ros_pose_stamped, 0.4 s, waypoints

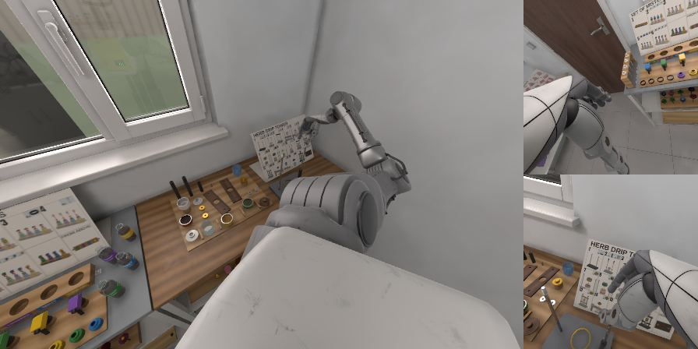R 193 -826 308, 24 34 -91, 85 -53 3, 18, tips 15 27 134, 16 75 135, 6 47 80, -11 43 71. L 450 510 373, 0 0 -100, -100 0 0, 104, tips 9 10 133, 25 -112 135, 6 -113 135, -11 -113 131. Base. Head -66 44. Camera 84 -76 774, 29 -66 -70, -91 -40 0
right_pose: {position: {x: 0.1933, y: -0.8259, z: 0.3075}, orientation: {x: -0.853, y: -0.475, z: -0.194, w: 0.092}}
right_gripper: {position: 0.0180}
right_thumb: {thumb_x: 0.0147, thumb_y: 0.0270, thumb_z: 0.1339}
right_index: {index_x: 0.0163, index_y: 0.0753, index_z: 0.1352}
right_middle: {middle_x: 0.0064, middle_y: 0.0471, middle_z: 0.0801}
right_ring: {ring_x: -0.0111, ring_y: 0.0431, ring_z: 0.0714}
left_pose: {position: {x: 0.4504, y: 0.5095, z: 0.3729}, orientation: {x: -0.707, y: 0.708, z: 0.001, w: 0.002}}
left_gripper: {position: 0.1037}
left_thumb: {thumb_x: 0.0088, thumb_y: 0.0100, thumb_z: 0.1331}
left_index: {index_x: 0.0249, index_y: -0.1124, index_z: 0.1349}
left_middle: {middle_x: 0.0065, middle_y: -0.1126, middle_z: 0.1353}
left_ring: {ring_x: -0.0113, ring_y: -0.1133, ring_z: 0.1313}
base: {forward: 0.0000, left: 0.0000, turn_left: 0.000}
head: {pan: -1.155, tilt: 0.769}

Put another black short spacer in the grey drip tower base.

right_pose: {position: {x: 0.3006, y: -0.7609, z: 0.3002}, orientation: {x: -0.839, y: -0.500, z: -0.190, w: 0.098}}
right_gripper: {position: 0.0179}
right_thumb: {thumb_x: 0.0150, thumb_y: 0.0269, thumb_z: 0.1339}
right_index: {index_x: 0.0161, index_y: 0.0748, index_z: 0.1352}
right_middle: {middle_x: 0.0063, middle_y: 0.0474, middle_z: 0.0804}
right_ring: {ring_x: -0.0111, ring_y: 0.0430, ring_z: 0.0714}
left_pose: {position: {x: 0.4511, y: 0.5097, z: 0.3725}, orientation: {x: -0.707, y: 0.708, z: 0.000, w: 0.001}}
base: {forward: 0.0000, left: 0.0002, turn_left: 0.000}
